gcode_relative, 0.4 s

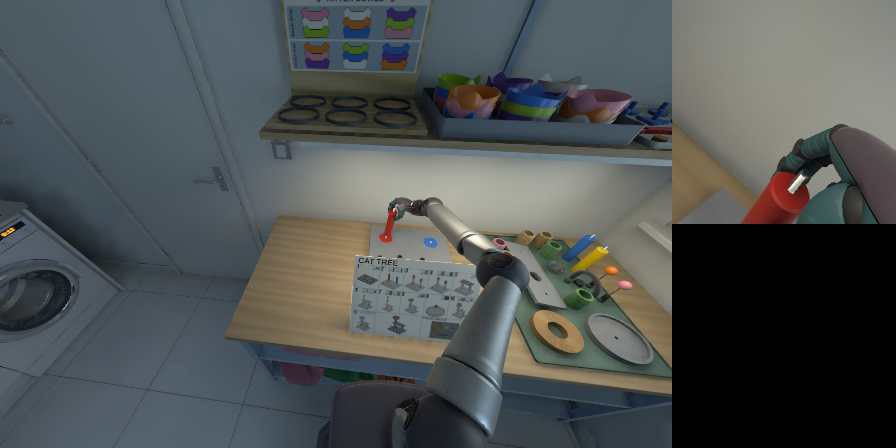R 829 -13 179, 17 28 -94, 93 28 25, 29, tips 15 25 124, 23 69 125, 6 68 125, -10 43 56, -22 42 50. Base. Camera 26 162 862, 72 8 -69, 11 -99 0

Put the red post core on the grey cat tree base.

G91 G1 X-4.3 Y6.9 Z-3.7 A-1.2 B2.4 C0.0 S13.8
